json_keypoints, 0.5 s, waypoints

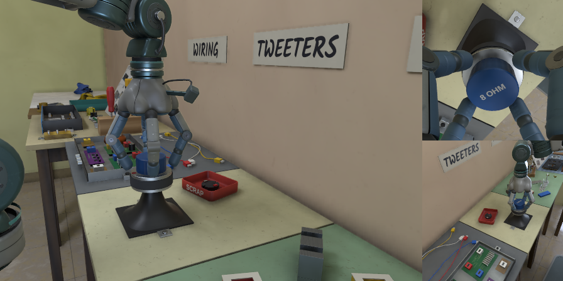R 480 81 122, 0 0 -100, -100 8 0, 68, tips 0 -44 157, 44 0 158, 0 44 157, -43 0 157. Base. Camera 381 -520 318, 34 91 -25, 94 -35 1
{"arm": {"points": [480.0, 81.3, 241.8, 524.5, 77.8, 121.9, 436.5, 85.1, 121.6], "thumb": [0.0, -43.7, 157.3], "index": [43.9, 0.0, 157.6], "middle": [0.0, 43.6, 157.0], "ring": [-43.3, 0.0, 157.0]}, "base": [0.0, 0.0, 0.000]}

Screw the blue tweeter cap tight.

{"arm": {"points": [480.0, 81.3, 241.8, 517.3, 77.3, 121.9, 443.7, 85.6, 121.6], "thumb": [0.0, -35.3, 157.3], "index": [35.2, 0.0, 157.6], "middle": [0.0, 36.8, 157.0], "ring": [-36.5, 0.0, 156.9]}, "base": [-0.1, 0.0, 0.000]}
